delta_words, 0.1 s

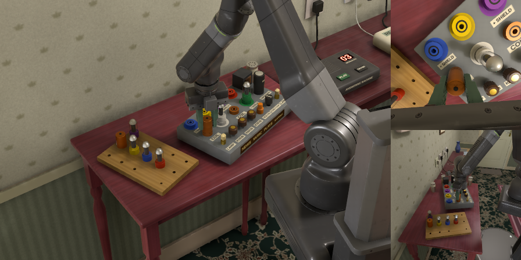R -2 1141 1435, 0 100 0, 96 0 28, 28. Camera 2025, -2 63 78, 100 3 0

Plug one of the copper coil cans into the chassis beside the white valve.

R right 1 down 10 near 1 tipaway 0 close 9
